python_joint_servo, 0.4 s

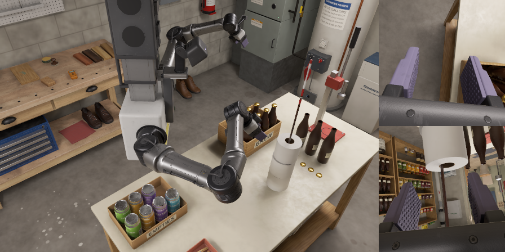R joints 103 41 -80 124 -111 85 -110, 501 -114 381, 66 16 -74, -24 97 0, 60. L joints -19 107 43 97 81 -89 -128, 480 575 472, 47 36 -81, 61 -79 0, 54. Torso joints 574. Base. Camera 242 -1130 1264, -3 76 -65, 100 4 -1
right.servo_j([1.795, 0.723, -1.394, 2.172, -1.945, 1.480, -1.920])
right.gripper.move(0.060)
left.servo_j([-0.329, 1.874, 0.750, 1.685, 1.410, -1.547, -2.234])
left.gripper.move(0.054)
torso.move(0.574)
base.move(0.000, 0.000, 0.000)

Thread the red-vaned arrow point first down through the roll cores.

right.servo_j([1.801, 0.731, -1.387, 2.191, -1.923, 1.493, -1.912])
